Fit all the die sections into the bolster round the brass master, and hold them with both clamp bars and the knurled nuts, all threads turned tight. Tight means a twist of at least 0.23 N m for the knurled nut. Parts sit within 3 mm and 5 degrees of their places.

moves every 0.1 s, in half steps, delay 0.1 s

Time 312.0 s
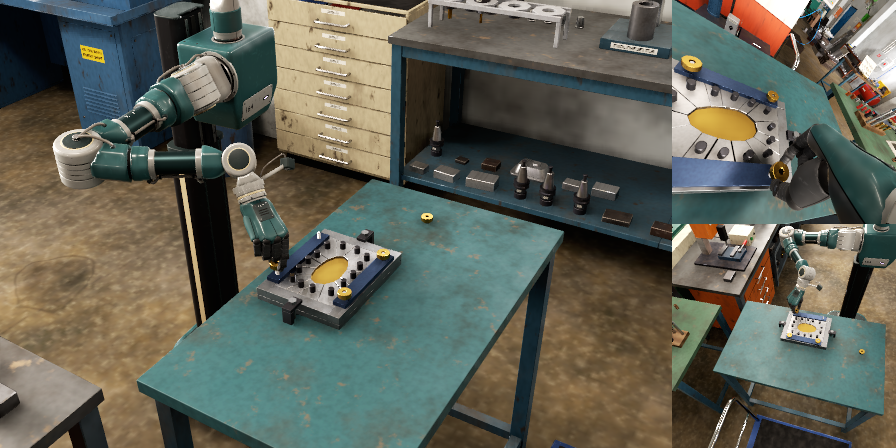C533 R461736581500600499555499416010t515530624i515566625m506545562r490542556l478542551e363683599

R499508504
R499508502
R499508502
hold
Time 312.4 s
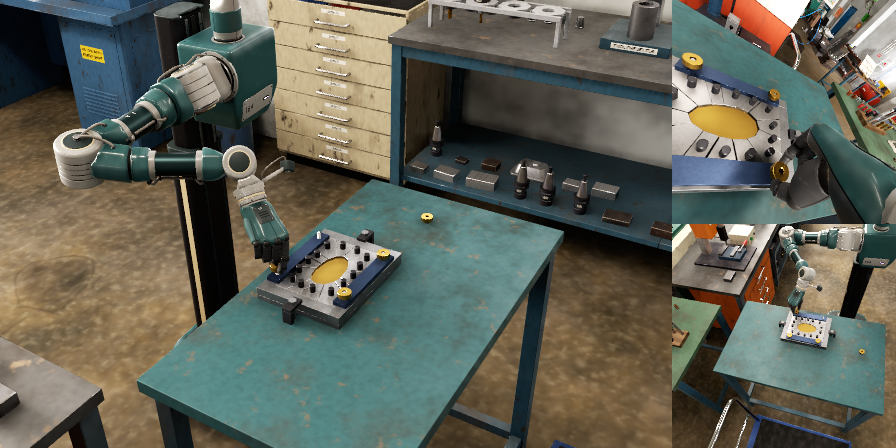C533 R461737581500600499555499416010t515530624i515566625m506545562r490542556l478542551e364682599

hold
hold
R498500499500516500500t501516495i502483495r499501500
R498500499501538498500t502517494i503483495
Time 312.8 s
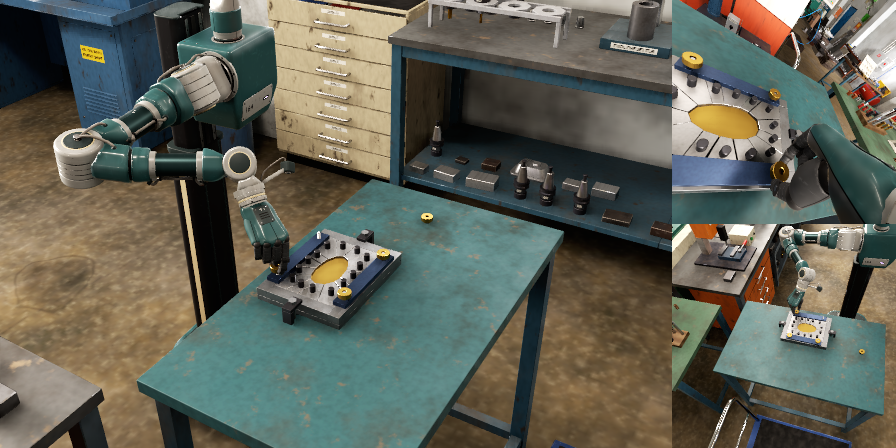C533 R461738581501600499552499414010t515530624i515566625m506545562r490542556l478542551e364682598

R500500500501572498500t501517494
R499500502502598501500t501518494
R499500502501614503500
R499500502499620502500
